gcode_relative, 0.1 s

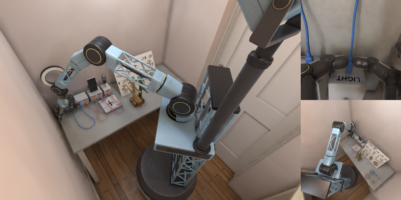R 866 -75 839, 5 -3 -100, 65 76 1, 7, tips 0 -17 157, 30 95 176, 0 13 160, -30 95 177. Camera 182 620 1902, 6 -66 -74, -98 -16 7

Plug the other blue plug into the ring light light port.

G91 G1 X-1.9 Y1.4 Z0.2 A0.0 B0.0 C0.0 S6.3
M100 (thumb) 0.0 -2.0 1.0
M100 (middle) 0.0 3.5 1.6
